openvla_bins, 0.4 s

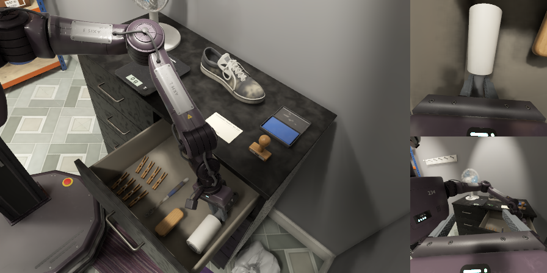R -380 109 358, 32 -67 67, 94 28 -18, 110. L 44 235 818, 23 79 57, -76 -23 61, 24. Camera 802, 10 -63 -77

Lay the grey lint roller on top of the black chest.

128 128 128 128 128 128 255 128 122 122 128 128 128 0
